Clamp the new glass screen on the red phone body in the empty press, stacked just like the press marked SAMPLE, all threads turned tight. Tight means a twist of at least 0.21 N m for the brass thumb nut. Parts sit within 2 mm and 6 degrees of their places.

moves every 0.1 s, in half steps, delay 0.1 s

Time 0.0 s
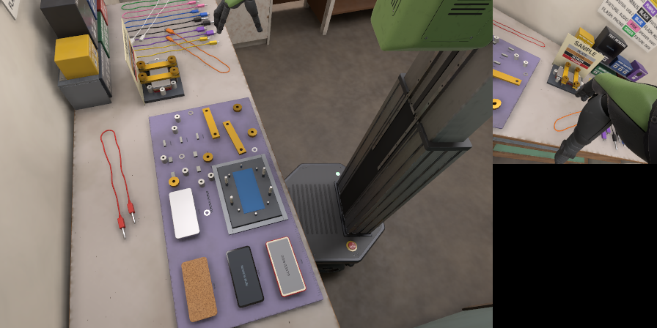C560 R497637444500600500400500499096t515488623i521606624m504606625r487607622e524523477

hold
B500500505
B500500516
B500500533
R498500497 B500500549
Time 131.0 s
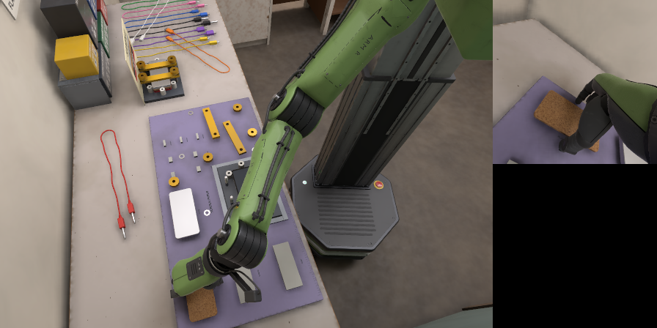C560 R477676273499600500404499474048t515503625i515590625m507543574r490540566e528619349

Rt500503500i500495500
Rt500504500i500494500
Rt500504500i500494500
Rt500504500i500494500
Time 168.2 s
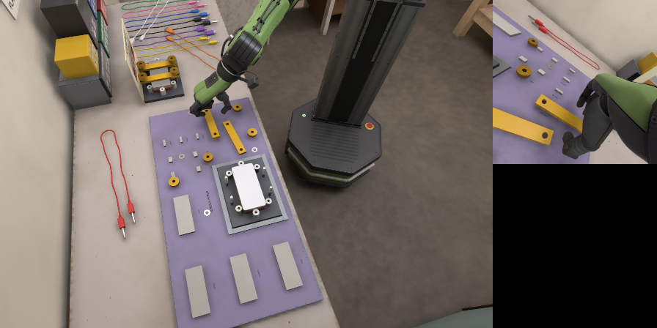C560 R477672391499600501405500470028t516514612i517571608m507543574r490541566e531623467

Rt499501500i500498499
Rt499501500i500496499m500500499r500500499
Rt500503499i500501500m500500501r500500501
Ri500501501
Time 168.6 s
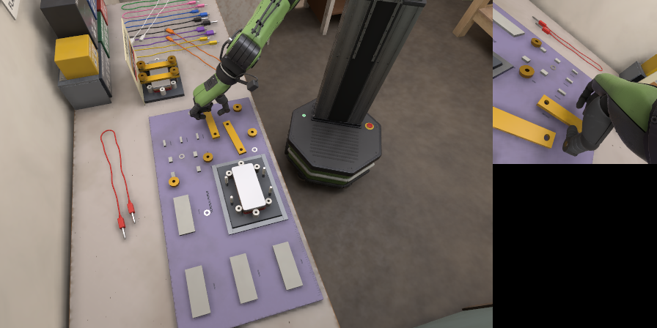C560 R477673390499600500405499469021t516519608i517568607m507543574r490541566e531623467

R500502500t501502499i500501500m500500501r500500501
R498514497t501502500i500501500
R494526492499498498500
R495530493501498497500
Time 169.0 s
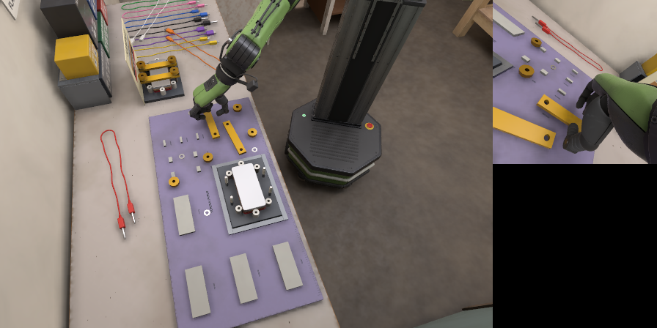C560 R476674390499600500405499468018t517523606i517569607m507543574r490540566e531623466

R498526497
R500516500
R501506502
R501500502498500501500
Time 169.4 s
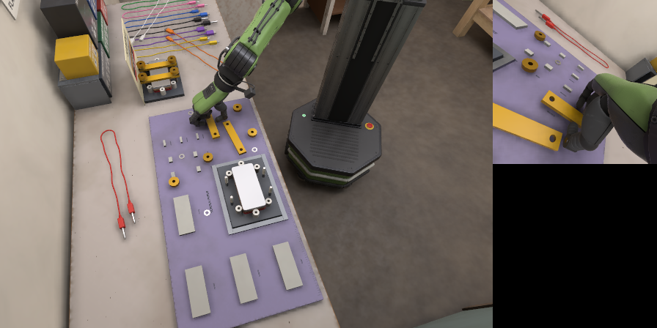C560 R476679389501600500405501467017t517524606i517570607m507543574r490540566e532623464

Rt500504500i500496500
R500500500500500500500i500495500
Rt500504500
Ri500495500
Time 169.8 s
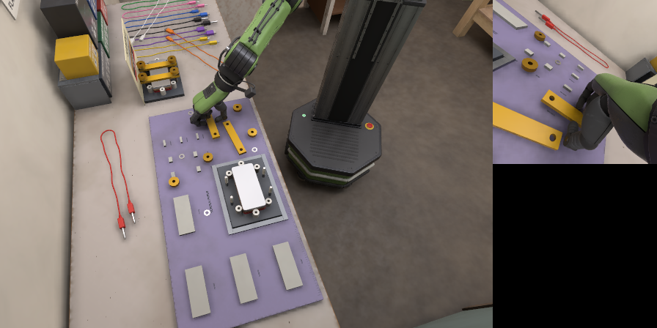C560 R476679389501600500405500467013t517527607i517567608m507543574r490540566e532623464

R502500499t500502500i500495500
Rt500502500
Rt500499499i500499499
Rt501501498i501498498m500500498r500500498
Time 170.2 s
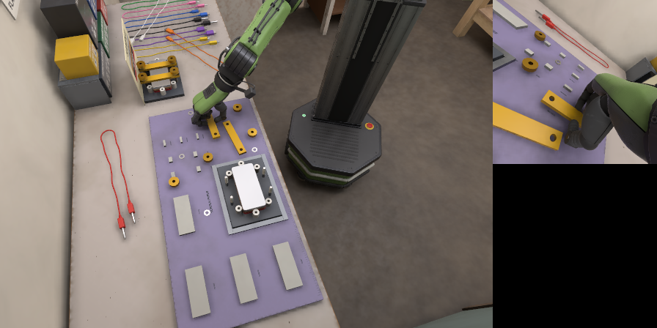C560 R476679389501600500405501467009t517529607i518563608m507543574r490540566e532623464

Rt501504498i501496498m500500497r500500497
Rt501505498i501495498m500500497r500500497
Rt500506498i500494498m500500497r500500497
Rm500500497r500500497
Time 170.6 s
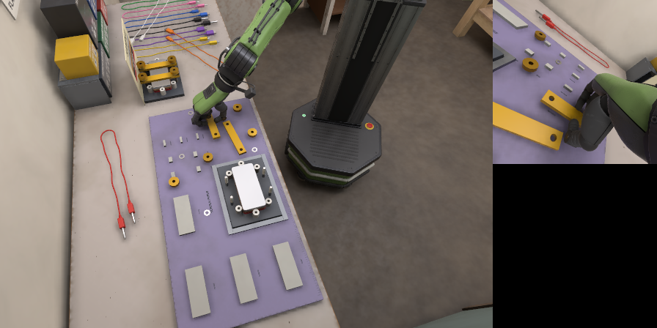C560 R476679389501600500405501467008t518530606i518563607m507543572r490541564e532623464

Rt500505498i501493497m500500497r500500497
Rm500500497r500500497
Rm500500497r500501497
hold
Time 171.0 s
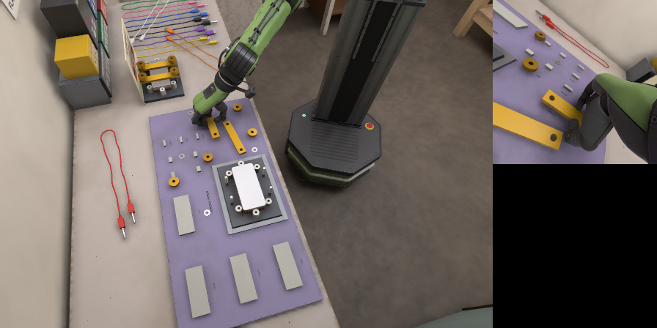C560 R476679389501600500405501467008t518530606i518563608m507543568r490541560e532623464

Rm500500497r500501497
hold
R498502501
Rm500501498r500501499
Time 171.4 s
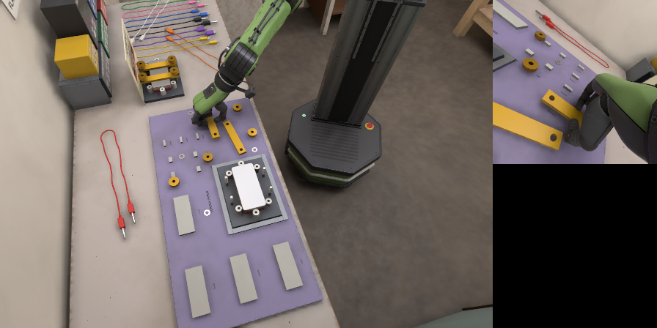C560 R476679389501600500405501467008t518530606i518563608m507544564r490542556e532623464

hold
hold
R498492501
R498482501500502500500
R499464498500504500500
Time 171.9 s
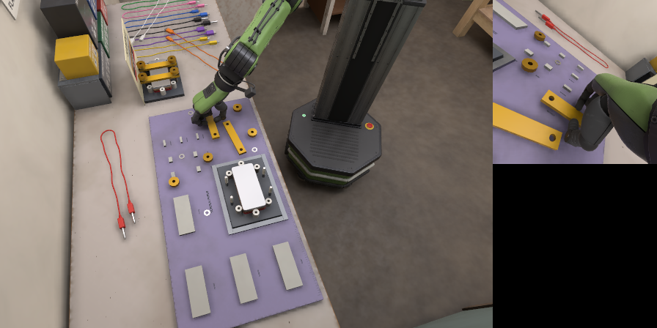C560 R476678389501600500405500468008t518530606i518563608m507544563r490543556e532623464

R502448499501508502500
R502432499501508502500
R500430500501508502500
R500452500501506502500
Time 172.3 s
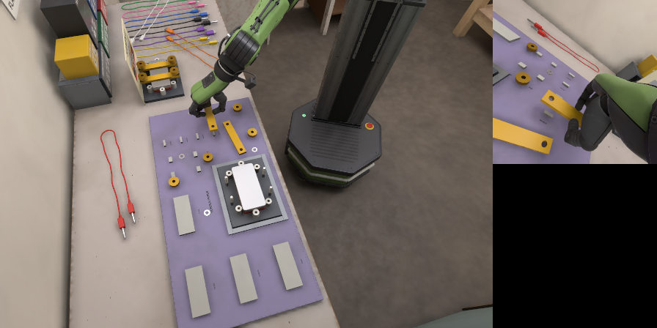C560 R476667389499600500404499472008t518530606i518563608m507544563r490543556e530622465

hold
hold
hold
B500500502
B500500507
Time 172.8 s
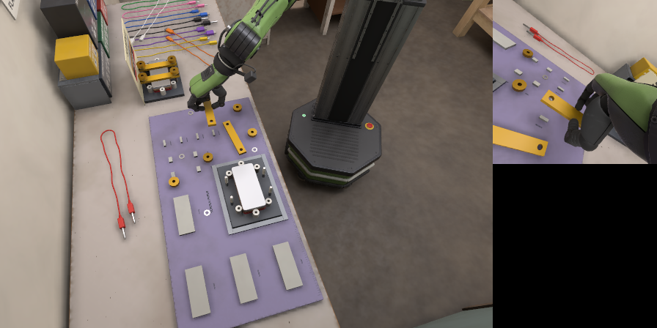C560 R476663389499600501403499474008t518530606i518563608m507544563r490543556e529621464

B500500515
B500500524
R502498496 B500500532
B500500540
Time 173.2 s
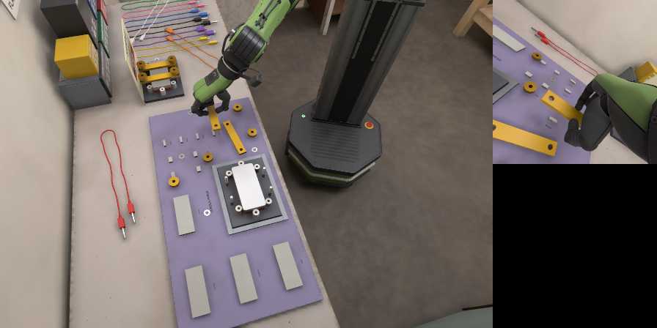C560 R480663384499600501404499471008t518530606i518563608m507544563r490543556e530621461

R502498499500500500500 B500500547
R503500501 B500500554
B500500560
B500500566
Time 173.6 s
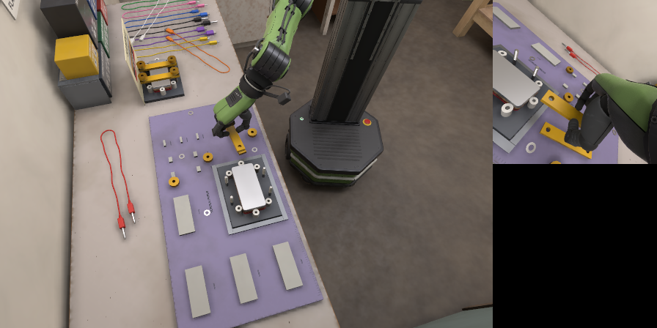C560 R496663365499600500409500458008t518530606i518563608m507544563r490543556e536621448

R502498499 B500500571
B500500575
B500500579
B500500583
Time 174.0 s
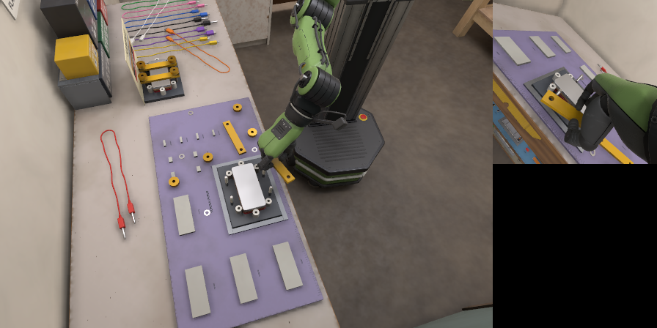C560 R525663342499600500419500441008t518530606i518563608m507544563r490543556e548621431

R502500499 B499500585
B499500587
B500500588
B500500588
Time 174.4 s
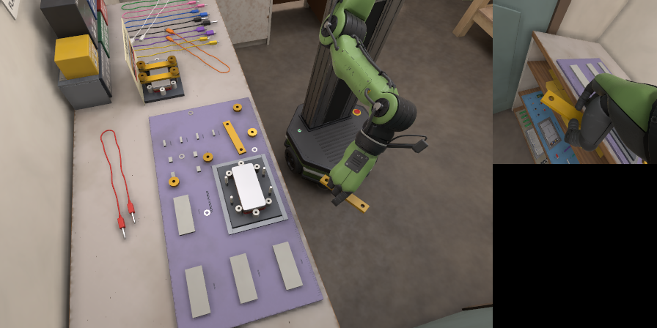C560 R566663322499600500436500423008t518530606i518563608m507544563r490543556e566621414

B500500587
B500500585
B500500583
B500500580
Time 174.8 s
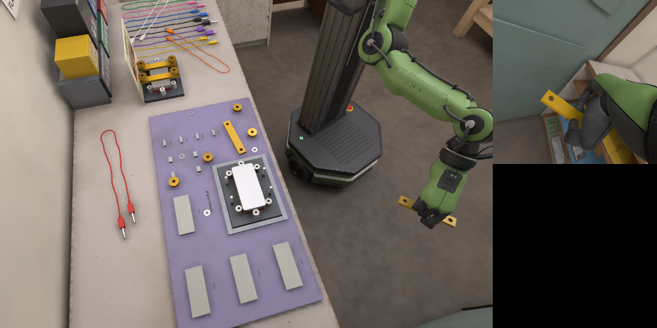C560 R611663312499600500457500410008t518530606i518563608m507544563r490543556e589621401

B500500577
B500500572
B499500566
B500500560
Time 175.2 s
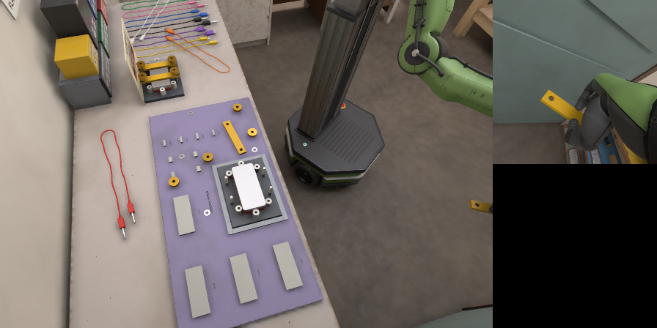C560 R653663313499600500478500402008t518530606i518563608m507544563r490543556e611621395

R498498501 B500500554
B500500548
R500500500 B500500540
R498500501t499505498i502492497m500501500 B500500533
